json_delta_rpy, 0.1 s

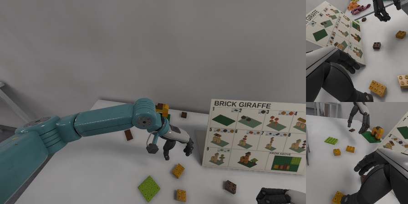R 189 -323 124, -24 36 -90, 82 57 1, 61, tips 15 9 124, 21 85 126, 4 85 125. L 358 -79 131, -23 -6 -97, -29 96 1, 62, tips 15 -8 124, 21 -85 126, 4 -85 126. Base. Head 2 42. Camera 151 3 573, 74 3 -67, 4 -100 0

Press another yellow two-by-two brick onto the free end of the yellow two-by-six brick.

{"right": {"position": {"x": -4.3, "y": 4.9, "z": -14.8}}, "left": {"position": {"x": -17.6, "y": -3.6, "z": -5.9}, "rotation": {"roll": -0.3, "pitch": -0.1, "yaw": -4.0}, "grip": 0.65}}
